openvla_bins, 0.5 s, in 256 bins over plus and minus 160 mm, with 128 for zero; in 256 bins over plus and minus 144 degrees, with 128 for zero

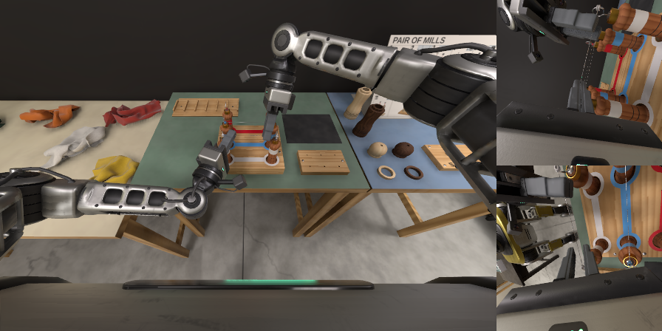R 52 -86 463, -17 85 49, 0 -50 87, 16. L -47 -84 463, 36 -81 47, -1 50 86, 0. Base. Head 0 55. Camera 489, 0 -57 -82

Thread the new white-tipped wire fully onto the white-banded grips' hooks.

129 129 130 149 126 128 37 128 128 128 128 128 128 0 128 128 128 128 128
